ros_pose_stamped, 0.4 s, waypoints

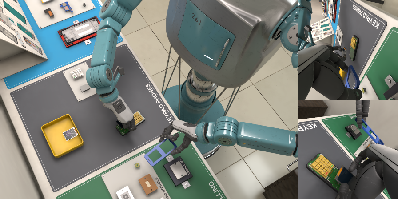R 462 -28 38, 0 -1 -100, 9 100 -1, 18, tips 17 23 107, 17 70 108, 6 44 65. L 426 150 87, 64 -7 -76, 10 99 0, 27, tips 15 -18 124, 15 -74 125, 6 -46 62. Base. Camera 773 331 1145, -35 -29 -89, -71 70 5
right_pose: {position: {x: 0.4620, y: -0.0282, z: 0.0380}, orientation: {x: 0.045, y: 0.999, z: -0.004, w: 0.002}}
right_gripper: {position: 0.0184}
right_thumb: {thumb_x: 0.0169, thumb_y: 0.0233, thumb_z: 0.1066}
right_index: {index_x: 0.0169, index_y: 0.0697, index_z: 0.1079}
right_middle: {middle_x: 0.0064, middle_y: 0.0437, middle_z: 0.0652}
left_pose: {position: {x: 0.4258, y: 0.1501, z: 0.0875}, orientation: {x: 0.047, y: 0.938, z: -0.018, w: 0.344}}
left_gripper: {position: 0.0269}
left_thumb: {thumb_x: 0.0145, thumb_y: -0.0179, thumb_z: 0.1243}
left_index: {index_x: 0.0145, index_y: -0.0741, index_z: 0.1254}
left_middle: {middle_x: 0.0063, middle_y: -0.0456, middle_z: 0.0621}
base: {forward: 0.0000, left: 0.0000, turn_left: 0.000}

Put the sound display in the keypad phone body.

right_pose: {position: {x: 0.4616, y: -0.0206, z: 0.0310}, orientation: {x: 0.044, y: 0.999, z: -0.003, w: 0.003}}
right_gripper: {position: 0.0036}
right_thumb: {thumb_x: 0.0167, thumb_y: 0.0266, thumb_z: 0.1054}
right_index: {index_x: 0.0178, index_y: 0.0658, index_z: 0.1061}
right_middle: {middle_x: 0.0064, middle_y: 0.0437, middle_z: 0.0650}
left_pose: {position: {x: 0.4258, y: 0.1500, z: 0.0877}, orientation: {x: 0.047, y: 0.937, z: -0.018, w: 0.344}}
left_gripper: {position: 0.0115}
left_thumb: {thumb_x: 0.0154, thumb_y: -0.0357, thumb_z: 0.1207}
left_index: {index_x: 0.0165, index_y: -0.0572, index_z: 0.1216}
left_middle: {middle_x: 0.0063, middle_y: -0.0456, middle_z: 0.0620}
base: {forward: -0.0001, left: 0.0000, turn_left: 0.000}
